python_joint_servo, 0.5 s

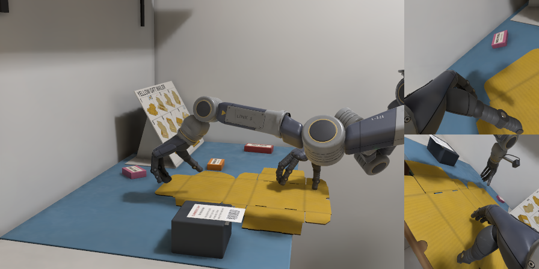R joints 49 33 -87 126 12 -79 32, 421 -44 847, 18 9 -98, 89 40 20, 90, tips 15 -6 124, 21 99 126, 4 100 125, -12 100 122, -28 100 105. L joints 0 79 -43 23 32 -59 17, 776 116 879, 2 0 -100, -100 2 -2, 59, tips 74 28 99, 20 -44 119, 5 -46 117, -11 -44 113, -27 -56 111. Torso joints 492. Base. Camera 431 1205 1253, 22 -95 -21, -97 -23 1
right.servo_j([0.848, 0.584, -1.522, 2.192, 0.218, -1.382, 0.556])
right.gripper.move(0.090)
right.move_thumb(0.015, -0.006, 0.124)
right.move_index(0.021, 0.099, 0.126)
right.move_middle(0.004, 0.100, 0.125)
right.move_ring(-0.012, 0.100, 0.122)
right.move_little(-0.028, 0.100, 0.105)
left.servo_j([0.003, 1.377, -0.750, 0.397, 0.558, -1.022, 0.291])
left.gripper.move(0.059)
left.move_thumb(0.074, 0.028, 0.099)
left.move_index(0.020, -0.044, 0.119)
left.move_middle(0.005, -0.046, 0.117)
left.move_ring(-0.011, -0.044, 0.113)
left.move_little(-0.027, -0.056, 0.111)
torso.move(0.492)
base.move(0.000, 0.000, 0.000)

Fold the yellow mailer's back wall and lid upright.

right.servo_j([0.893, 0.557, -1.575, 2.179, 0.189, -1.345, 0.545])
right.move_little(-0.028, 0.099, 0.105)
left.servo_j([-0.017, 1.329, -0.749, 0.338, 0.541, -0.923, 0.287])
left.gripper.move(0.056)
left.move_thumb(0.074, 0.030, 0.099)
left.move_index(0.021, -0.043, 0.118)
left.move_middle(0.005, -0.044, 0.116)
left.move_ring(-0.011, -0.043, 0.113)
left.move_little(-0.025, -0.053, 0.108)
